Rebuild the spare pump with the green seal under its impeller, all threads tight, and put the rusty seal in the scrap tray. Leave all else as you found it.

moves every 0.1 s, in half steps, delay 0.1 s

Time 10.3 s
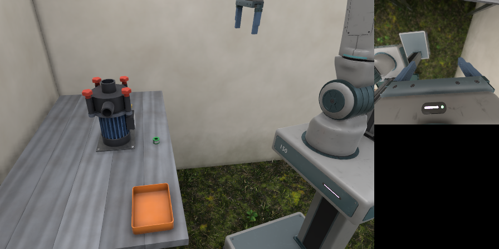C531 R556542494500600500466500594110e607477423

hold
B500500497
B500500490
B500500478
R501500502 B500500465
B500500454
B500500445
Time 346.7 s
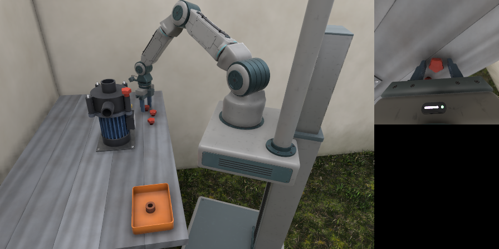C531 R447656547499600500542500591054e499534518

hold
hold
R500500498
R502500498500500500472
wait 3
R500496500500498500500
R500476500500490500500
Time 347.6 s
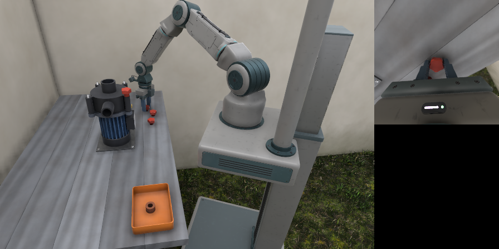C531 R447656547499600500542500591036e500533518

R498450498500476500500
R497420497500446500500
R497402495500418500500e550450503
R494386491500396500500e556448502
R491378486500388500500e555450498
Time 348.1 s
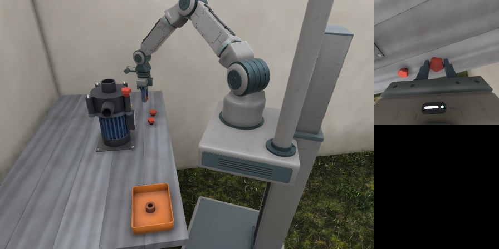C531 R446637546499600500490500600036e509523517

R482376477500384500500e547454491
R479378470500384500500e539460489
R470382460500382500500e528466487
R464388451500382500500e518472488
R456400440500382500500e503482487
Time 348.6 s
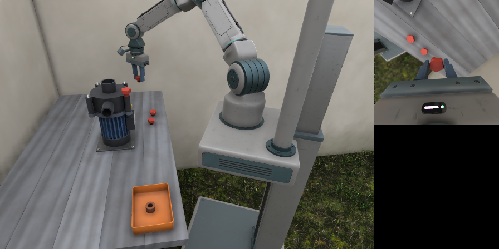C531 R440606537500600500410500544036e518513515

R447410432500384500500e491490488
R440424419500384500500e478500486
R435434412500382500500
R431450405500382500500
R428462402498384500500
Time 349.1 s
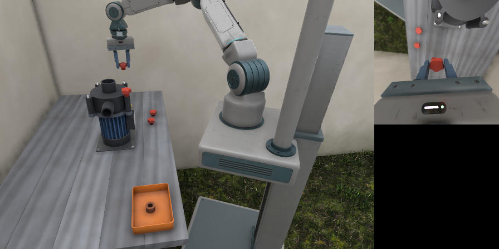C531 R425587517501600500416501446036e511513511

R428476402498386500500
R431488405500390502500
R440500415500402502500e441538485
R449512432500418502500
R468524458498438500500
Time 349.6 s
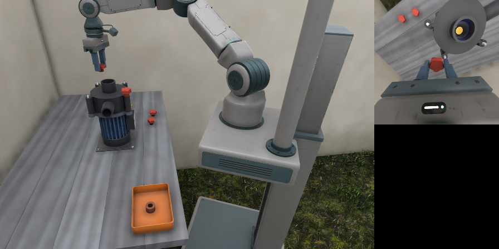C531 R409585495500600500489500401036e496521506

R484530477500456500500
R496522493500476500500
hold
hold
hold
